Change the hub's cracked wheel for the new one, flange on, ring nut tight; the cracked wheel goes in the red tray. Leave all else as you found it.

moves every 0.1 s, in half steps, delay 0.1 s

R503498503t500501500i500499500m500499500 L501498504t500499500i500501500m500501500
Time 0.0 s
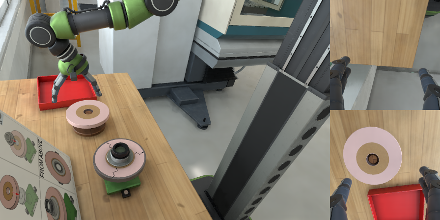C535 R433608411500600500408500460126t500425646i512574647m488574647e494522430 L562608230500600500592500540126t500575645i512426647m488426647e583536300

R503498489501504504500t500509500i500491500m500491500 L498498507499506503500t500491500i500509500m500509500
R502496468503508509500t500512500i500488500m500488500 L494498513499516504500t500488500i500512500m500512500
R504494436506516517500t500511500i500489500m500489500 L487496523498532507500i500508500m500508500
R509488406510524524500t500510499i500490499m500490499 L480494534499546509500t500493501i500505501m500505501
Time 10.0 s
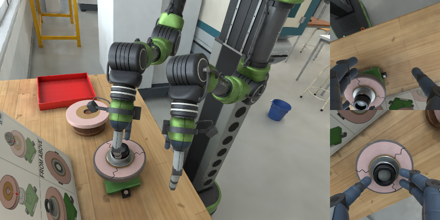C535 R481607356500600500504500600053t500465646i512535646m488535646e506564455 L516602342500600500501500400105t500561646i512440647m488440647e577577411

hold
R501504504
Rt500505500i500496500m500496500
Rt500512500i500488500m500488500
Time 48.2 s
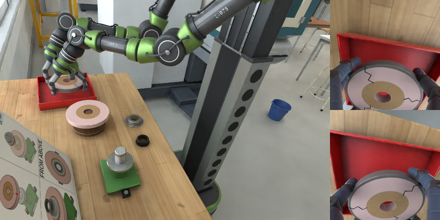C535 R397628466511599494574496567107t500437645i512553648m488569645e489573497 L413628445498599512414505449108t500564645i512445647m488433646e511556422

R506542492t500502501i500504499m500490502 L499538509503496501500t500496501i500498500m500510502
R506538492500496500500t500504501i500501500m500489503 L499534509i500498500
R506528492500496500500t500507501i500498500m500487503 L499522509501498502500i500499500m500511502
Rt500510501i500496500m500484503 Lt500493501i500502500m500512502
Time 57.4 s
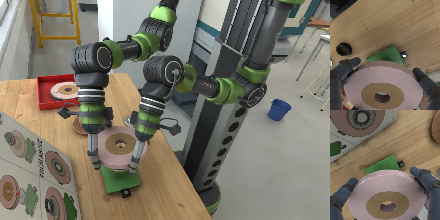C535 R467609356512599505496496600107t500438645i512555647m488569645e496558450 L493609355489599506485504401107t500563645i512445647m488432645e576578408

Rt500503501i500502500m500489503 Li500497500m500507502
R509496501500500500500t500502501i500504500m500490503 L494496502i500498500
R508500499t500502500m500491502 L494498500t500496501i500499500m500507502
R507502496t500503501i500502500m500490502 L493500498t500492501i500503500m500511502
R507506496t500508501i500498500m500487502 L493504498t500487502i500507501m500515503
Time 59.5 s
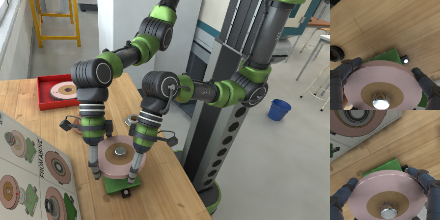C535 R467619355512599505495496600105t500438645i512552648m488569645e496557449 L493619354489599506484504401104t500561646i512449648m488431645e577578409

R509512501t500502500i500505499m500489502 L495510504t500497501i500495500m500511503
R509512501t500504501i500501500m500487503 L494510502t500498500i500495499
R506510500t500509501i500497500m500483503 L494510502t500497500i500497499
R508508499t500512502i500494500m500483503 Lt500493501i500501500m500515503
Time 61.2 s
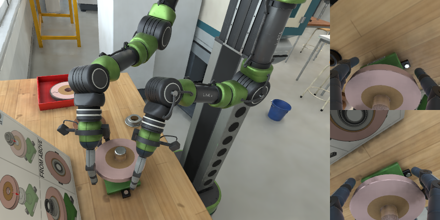C535 R465622355512599505496496600117t500433645i512560648m488574645e494556448 L496622354488599506485504401117t500567645i512442648m488426645e579577410

R493462504m500493501 L509462503m500507501
R497442503m500496501 L503444503
R499432504t500506500i500496499m500493501 L501432504
R501428504t500513500i500489500m500486501 L501428504i500499500m500501500
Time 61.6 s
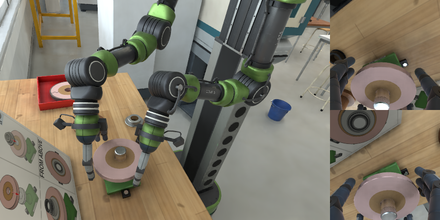C535 R464616355512599504496496600116t500433645i512565647m488567646e494556448 L497617353488599506485504401117t500568645i512435647m488433646e580577411

R503430508i500489500 L503430501
R506440519t500512500i500488500m500488500 L511438494499496496500
R513452538499498503500t500512500i500488500m500488500 L525450486498492494500
R524472568499496503500t500512500i500488500m500488500 L548462472496486489500
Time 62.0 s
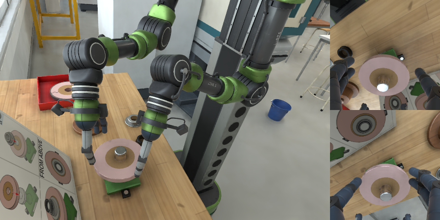C535 R464606356512599504496496600088t500447645i512552647m488553647e494556449 L498606353489599505486504401117t500568645i512434647m488434646e578577409

R533488594497492505500t500511500i500489500m500488500 L567474461496482487500
R541506617497492505500i500495500m500495500 L575482454493480485500
R545518629498490507500t500503500i500497500m500497500 L576490456494482487500
R546528634498490507500t500507500i500495500m500495500 L563496462494484489500
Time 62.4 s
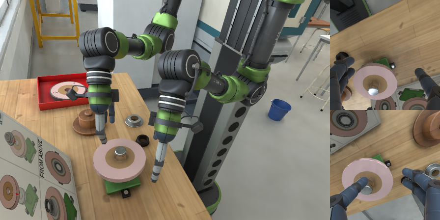C535 R469605373508600503492498600064t500459645i512541647m488541647e501568465 L509602346496600502496502400117t500568645i512434647m488434646e577577410

R546536634500490506500t500514498i500488499m500488499 L549500471495488491500
R546542632499490504500t500499500i500499500m500499500 L530500482
R546548632499492504500t500495500m500502500
R545554630497492505500
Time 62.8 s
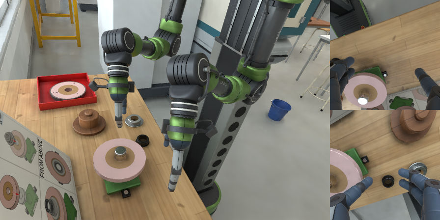C535 R475610392505600502487499599052t500466645i512535646m488535646e508574480 L515602342499600500501500400117t500568645i512434647m488434646e577577411

R544558627498492507500
R541560617498490507500
R536558602497492505500
R529550581499494504500
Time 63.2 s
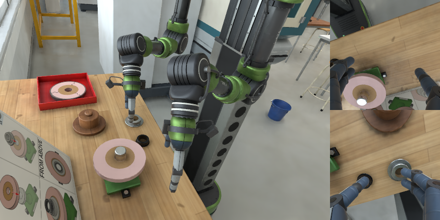C535 R481619411502600500482500598061t500460645i512538647m488539646e518578500 L516602342500600500501500400117t500568645i512434647m488434646e577577411

R521540558499496503500 L501500502
R513524534
R506512517
hold
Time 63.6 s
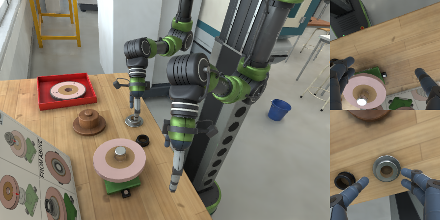C535 R484626420500600500480500598062t500460645i512539647m488539646e525578511 L516602342500600500502500400117t500568645i512434647m488434646e577577411

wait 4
L503498501
hold
hold
R503516503
R503532503
R503540503
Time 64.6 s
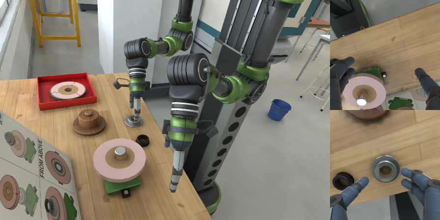C535 R484626421500600500480500598062t500460645i512539647m488539646e525578512 L516602342500600500501500400117t500568645i512434647m488434646e577577411

R503538503t500501500i500499500m500499500
R503532503t500505500i500497500m500497500
R501526502t500501500i500499500m500499500
R501518502t500505500i500496500m500496500
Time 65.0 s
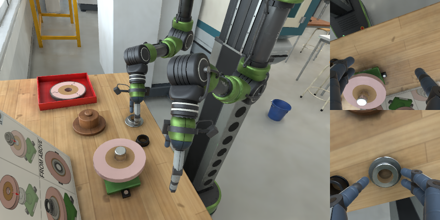C535 R484633421500600500480500598060t500461645i512538647m488538646e525577512 L516602342500600500501500400117t500568645i512434647m488434646e577577411

Rt500499500i500500499m500500501
Ri500501500m500500501
Rt500504500i500496500m500496500
Ri500493500m500495500
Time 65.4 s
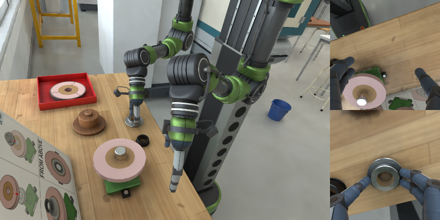C535 R484635421500600500480500598057t500463645i512537646m488536647e525577512 L516602342500600500501500400117t500568645i512434647m488434646e577577411

Ri500490500
Rt500499500i500495500m500495500
Rt500499500i500501500m500495500
Rm500495500
Rt500501500i500499500m500499500 L502500499
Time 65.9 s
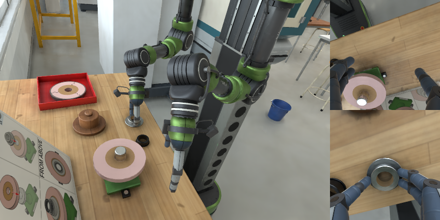C535 R484635421500600500480500598051t500465645i512533647m488531647e525578512 L516602342500600500501500400117t500568645i512434647m488434646e577577411

Rt500511498i500491498m500493498
Rt500520495i500483496m500486496
Rt500526492i500479495m500480495
hold
Ri500479495
Rm500481495
hold
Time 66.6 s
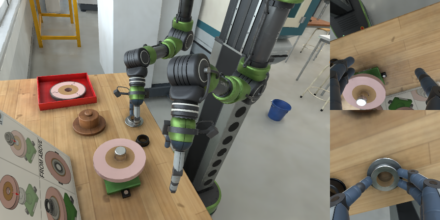C535 R484635421500600500480500598046t500468645i512531646m488530646e525578512 L516602342500600500501500400117t500568645i512434647m488434646e577577411

hold
R503494501
R502484499500498500500
R500464487500494500500
R498442469498490501500
R498426442498484501500
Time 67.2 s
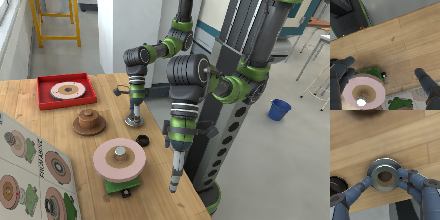C535 R484632420500600500478500598046t500468645i512531646m488530646e525578512 L516602342500600500501500400117t500568645i512434647m488434646e577577411

R496418417500480500500
R493416397500476500500
R492420387500474500500
R492428380500474500500
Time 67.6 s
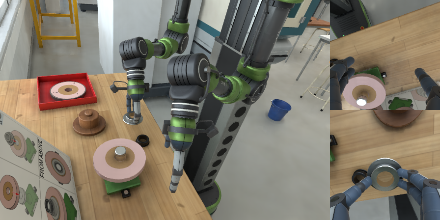C535 R484620407500600500468500595046t500468645i512531646m488530646e519578501 L516602342500600500501500400117t500568645i512434647m488434646e577577411

R493432376500474500500
R492438374500474500500
R492444372498476501500
R493452370498476501500
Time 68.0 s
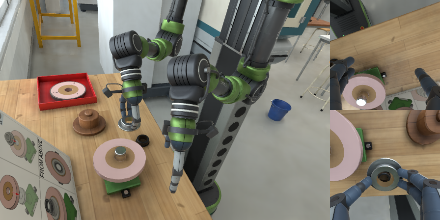C535 R482610387500600501455499589046t500468645i512531646m488530646e510575482 L516602341500600500501500400117t500568645i512434647m488434646e577577411

R493458370498476501500
R493470378500476500500
R493480391498478501500
R493492416498484501500
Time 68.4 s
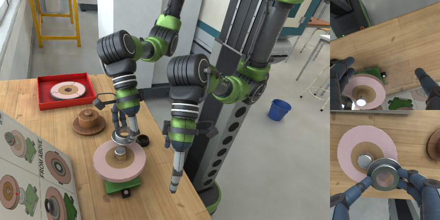C535 R481605366500600501443499582046t500468645i512531646m488530646e503567462 L516602341500600500501500400117t500568645i512434647m488434646e577577411

R496498438497488499500
R499500466
R499500485
hold
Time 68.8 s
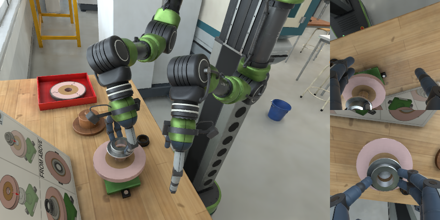C535 R481605356500600500438500578046t500468645i512531646m488530646e500560451 L516602341500600500501500400117t500568645i512434647m488434646e577577412

hold
R501496502
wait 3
R501494504
hold
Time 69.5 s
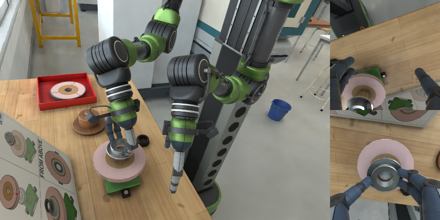C535 R481605356500600500438500578046t500468645i512531646m488530646e500559450 L516602341500600500501500400117t500568645i512434647m488434646e577577412

hold
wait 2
R499500503
R499502503
R499506504
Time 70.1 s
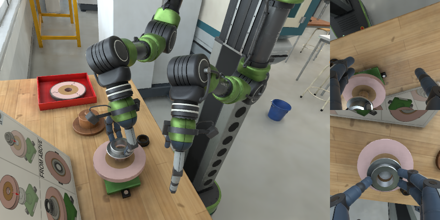C535 R481605356500600500438500578046t500468645i512531646m488530646e500559450 L516602341500600500501500400117t500568645i512434647m488434646e577577412

R499508504
R501510504
R501512504
R501512504
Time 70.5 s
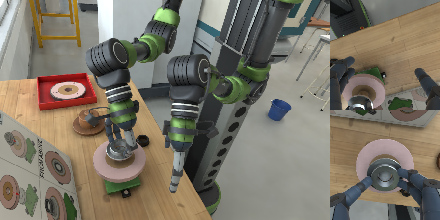C535 R480606356500600500438500578046t500468645i512531646m488530646e500559451 L516602341500600500501500400117t500568645i512434647m488434646e577577412

R501514504
R501514502
R501512502
R501512502
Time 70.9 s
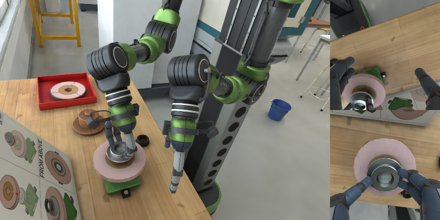C535 R481609356500600500438500578046t500468645i512531646m488530646e500560451 L516602341500600500501500400117t500568645i512434647m488434646e577577412

R501512502
R501512502
R501512502
R499512503
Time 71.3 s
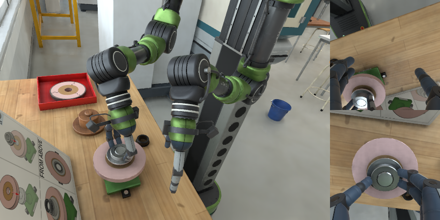C535 R481611356500600500438500578046t500468645i512531646m488530646e500560451 L516602341500600500501500400117t500568645i512434647m488434646e577577412

R499512503
R499508503
hold
hold
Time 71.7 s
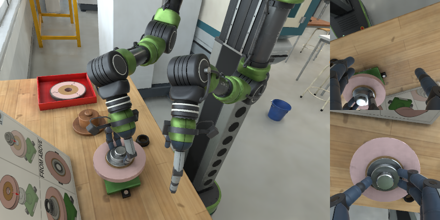C535 R481613356500600500438500578046t500468645i512531646m488530646e500560451 L516602341500600500501500400117t500568645i512434647m488434646e577577411

hold
R501498502
hold
hold
hold
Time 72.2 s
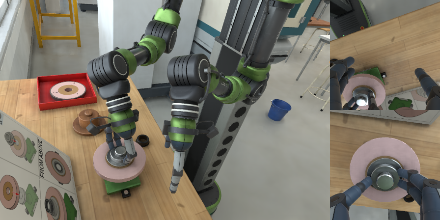C535 R481613356500600500438500578046t500468645i512531646m488530646e500560451 L516602341500600500501500400117t500568645i512434647m488434646e577577411

R501496502
hold
R501496502500500500500
Ri500478494
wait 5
R501498502t500516496i500486496m500487497
Rt500504500i500496500m500497500
Rt500499500i500501500m500501500
Rt500498500i500502500m500502500
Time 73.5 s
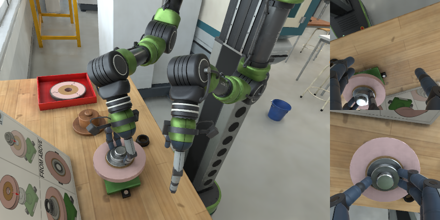C535 R481613356500600500438500578047t500467645i512532647m488531647e500560451 L516602341500600500501500400117t500568645i512434647m488434646e577577412

Rt500497500i500503500m500503500
hold
Rt500498500i500502500m500502500
Rt500499500i500502500m500502500
R501496504t500501500i500499500m500501500
R501486504500498500500i500499500
R501472504500496500500
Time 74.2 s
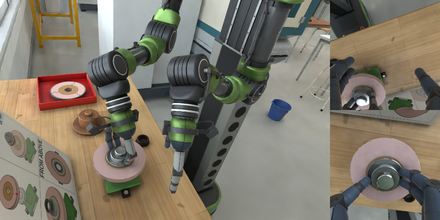C535 R481613356500600500438500578054t500463645i512535647m488535647e500560451 L516602341500600500501500400117t500568645i512434647m488434646e577577412

R501460504498492501500
R503456508500488500500
R507458521500484500500
R516466541500480500500
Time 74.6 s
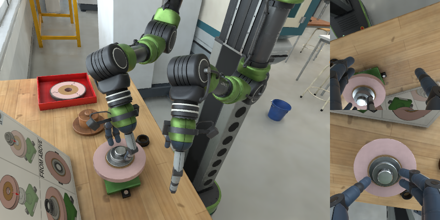C535 R481608356500600500435500576053t500464645i512534647m488535647e500559450 L516602341500600500501500400117t500568645i512434647m488434646e577577412

R530480570500472500500
R540498596500464500500
R548516615500458500500
R551534624502456499500
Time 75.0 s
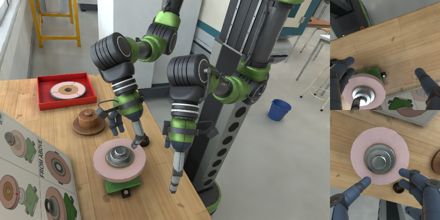C535 R484604365500600499425500566053t500464645i512534647m488535647e502564456 L516602341500600500501500400117t500568645i512434647m488434646e577577412

R553552623502454499500
R548568615502452499500
R542582596502454499500 L501498502
R531588574502460499500
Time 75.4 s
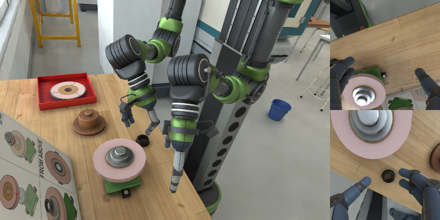C535 R492611384500600499411500546053t500464645i512534647m488535647e507572471 L516602342500600500501500400117t500568645i512434647m488434646e577577411

R520580548502468499500
R511562526500476500500
R506538511
hold
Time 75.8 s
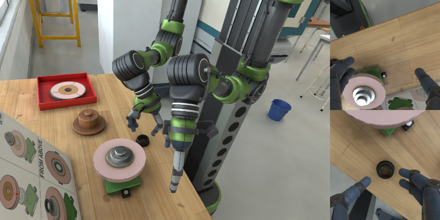C535 R495624393500600500404500528053t500464645i512534647m488535647e510574478 L516602342500600500501500400117t500568645i512434647m488434646e577577411

hold
hold
hold
R502512506
R503526508
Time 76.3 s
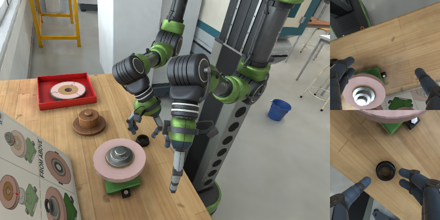C535 R496627393500600500403500525053t500464645i512534647m488535647e510574478 L516602341500600500501500400117t500568645i512434647m488434646e577577411

R503536508
R502538506
R501532502500500500500t500505500i500496500m500496500
R501528502t500502500i500498500m500498500
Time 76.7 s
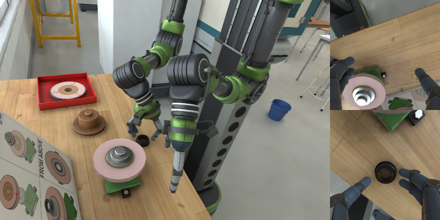C535 R496631394500600500403500525053t500464645i512534647m488535647e510574479 L516602341500600500501500400117t500568645i512434647m488434646e577577411

R501518502t500506499i500495499m500495499
Rt500499500i500500499m500499500
Ri500501500m500501500
Rt500503501i500497501m500497501
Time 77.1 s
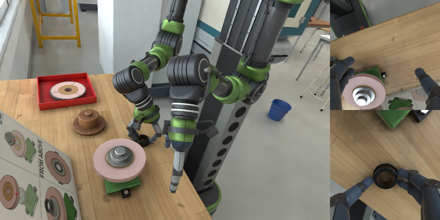C535 R496635394500600500403500525045t500469645i512531646m488531646e510574479 L516602341500600500501500400117t500568645i512434647m488434646e577577411

Rt500507501i500493501m500493501
Rt500506499i500495499m500495499
Rt500514496i500489497m500489497
Rt500520492i500484495m500485495
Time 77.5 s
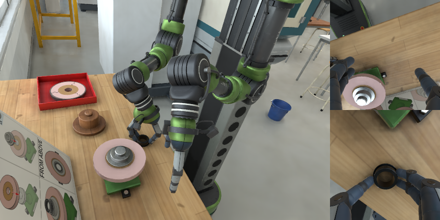C535 R496635394500600500403500525040t500472645i512529647m488527647e510574479 L516602341500600500501500400117t500568645i512434647m488434646e577577411

hold
Rt500521493i500481495m500483495
Rt500522492i500479494m500481494
hold
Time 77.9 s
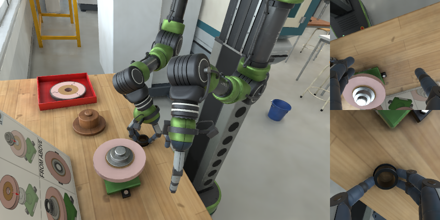C535 R496635394500600500403500525037t500474644i512529646m488527646e510574479 L516602341500600500501500400117t500568645i512434647m488434646e577577411

hold
R501492502
R501482502
R500458500500496500500
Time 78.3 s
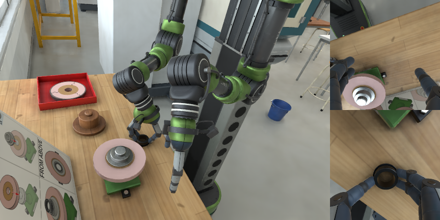C535 R496635394500600500403500525036t500474644i512528646m488526646e510574479 L516602341500600500501500400117t500568645i512434647m488434646e577577411

R499436496500494500500
R496410487500490500500t500519494i500481495m500484496
R489394474500486500500t500520493i500480494m500483495
R483390455500484500500t500522493i500479494m500482495
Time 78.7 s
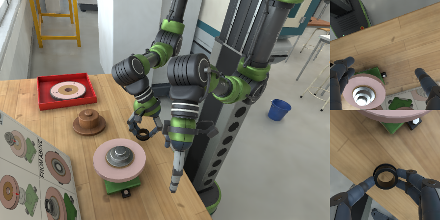C535 R495625393500600500402500521036t500474644i512528646m488526646e510574478 L516602342500600500501500400117t500568645i512434647m488434646e577577411

R476396439500484500500
R467412420500484500500
R460430406500484500500
R457450394500484500500
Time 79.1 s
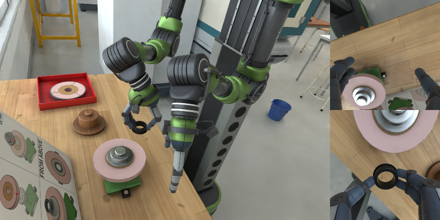C535 R491609382500600500401500513036t500474644i512528646m488526646e506569466 L516602341500600500501500400117t500568645i512434647m488434646e577577411

R455466390500484500500
R457482396500484500500
R462492409500486500500
R470498430498490501500
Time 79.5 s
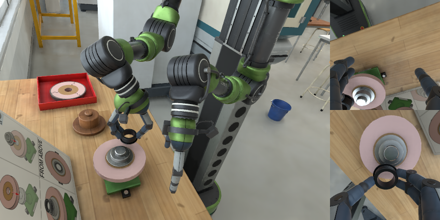C535 R484605365500600501400500504036t500474644i512528646m488526646e499557448 L516602341500600500501500400117t500568645i512434647m488434646e577577411

R479500450498492501500
R489500472
hold
hold
